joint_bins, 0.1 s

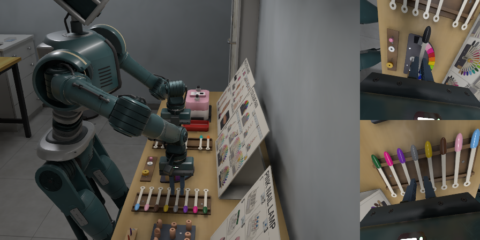R joints 89 42 -125 111 -106 57 -16, 379 -190 43, 1 0 -100, -100 -2 -1, 20. L joints 43 20 -61 113 50 -112 164, 355 53 114, 0 1 -100, 100 0 0, 8. Torso joints 419. Base. Camera 486 -1242 781, -8 91 -41, 100 8 -1

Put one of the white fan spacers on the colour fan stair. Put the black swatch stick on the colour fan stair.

128 128 128 128 128 128 128 47 128 128 128 128 128 128 128 0 128 128 128 128
